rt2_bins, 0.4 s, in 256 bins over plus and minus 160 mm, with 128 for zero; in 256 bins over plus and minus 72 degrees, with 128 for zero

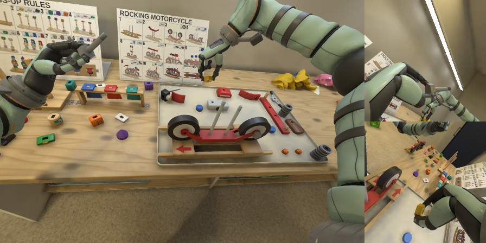R 599 -318 198, -18 -7 -98, 34 93 -13, 12, tips 13 22 104, 13 56 105, 5 37 53. L 567 7 307, -32 -90 30, -93 23 -29, 10, tips 13 -24 104, 13 -55 105, 6 -38 53. Base. Head -25 31. Camera 240 -32 453, 58 -36 -73, -39 -91 13

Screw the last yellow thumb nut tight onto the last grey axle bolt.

0 127 126 128 128 128 128 255 128 128 128 128 128 128 128 128 128 127 125 128 128 128 129 255 129 127 128 128 128 128 128 128 128 128 128 128 128 128
